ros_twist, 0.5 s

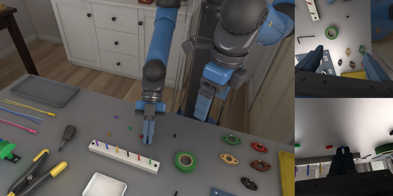R 461 -203 18, 71 5 -71, -7 100 0, 6. L 457 -42 207, 1 -4 -100, -86 51 -3, 94. Camera 854 -123 557, -73 -15 -67, -21 98 0

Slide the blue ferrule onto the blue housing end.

right_twist: {linear: {x: 0.001, y: -0.005, z: 0.053}, angular: {x: -0.16, y: 0.05, z: 0.19}}
right_gripper: {position: 0.000}
left_twist: {linear: {x: 0.000, y: 0.000, z: 0.000}, angular: {x: 0.00, y: 0.00, z: 0.00}}
left_gripper: {position: 0.094}
